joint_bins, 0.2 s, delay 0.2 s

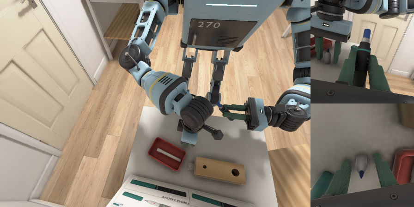R joints 94 17 -70 78 -115 97 -29, 566 -88 20, 0 0 -100, 100 -10 0, 40. L joints 53 31 -35 99 -61 56 -75, 475 37 109, -1 -100 -3, -100 1 0, 22. Torso joints 398. Base. Camera 788 -142 614, -51 -15 -85, -18 98 -6

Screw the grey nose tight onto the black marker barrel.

128 128 128 128 128 128 128 1 128 128 128 128 128 128 128 0 128 128 128 128
